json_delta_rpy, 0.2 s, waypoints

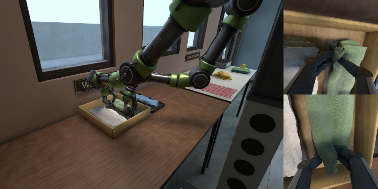R 497 43 50, 4 -17 -98, -4 -98 17, 3, tips 0 -8 144, 12 11 146, -12 12 147. L 663 68 50, 5 -17 -98, -4 -98 17, 5, tips 0 23 144, 12 1 146, -12 0 144. Base. Camera -78 671 546, 56 -72 -41, -78 -63 4

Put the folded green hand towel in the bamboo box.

{"right": {"position": {"x": 0.6, "y": 2.1, "z": 2.3}, "rotation": {"roll": 0.3, "pitch": 0.2, "yaw": 0.0}, "grip": 0.00, "thumb": {"thumb_x": 0.0, "thumb_y": 19.5, "thumb_z": -11.5}, "index": {"index_x": 0.0, "index_y": -18.0, "index_z": -8.5}, "middle": {"middle_x": 0.0, "middle_y": -18.5, "middle_z": -9.5}}, "left": {"position": {"x": -0.5, "y": 1.0, "z": 2.4}, "rotation": {"roll": 0.4, "pitch": -0.1, "yaw": 0.5}, "grip": 0.00, "thumb": {"thumb_x": 0.0, "thumb_y": -22.3, "thumb_z": -9.0}, "index": {"index_x": 0.0, "index_y": 14.0, "index_z": -9.5}, "middle": {"middle_x": 0.0, "middle_y": 12.0, "middle_z": -7.5}}, "base": {"forward": 0.0, "left": 0.1, "turn_left": 0.0}}
